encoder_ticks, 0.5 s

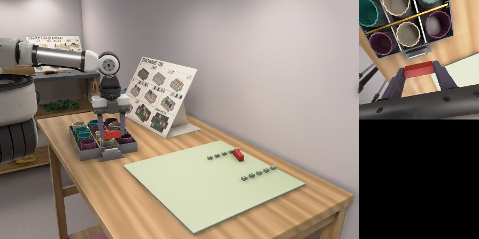R joints -102 109 87 122 72 82 -99, 554 248 99, 0 0 -100, 98 -19 0, 55. Torso joints 578. Base. Camera 218 -647 467, 53 79 -32, 84 -55 3
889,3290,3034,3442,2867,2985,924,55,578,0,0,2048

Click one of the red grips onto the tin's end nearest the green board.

886,3285,3064,3437,2887,2971,893,47,578,0,0,2048
